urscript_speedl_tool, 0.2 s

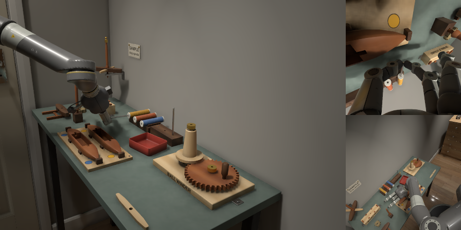R -256 402 1081, 9 77 63, -53 -50 69, 0, tips 0 -13 175, 30 97 176, 0 10 177, -30 94 176. Camera 454, 1 34 94, 100 -3 0

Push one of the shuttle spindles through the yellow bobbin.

speedl(in_tool([-0.052, -0.001, 0.027, 0.00, 0.00, 0.00]), a=5)
rq_move(255)
set_thumb([0.000, 0.000, 0.000])
set_index([0.000, 0.000, 0.000])
set_middle([0.000, 0.000, 0.000])
set_ring([0.000, 0.000, 0.000])
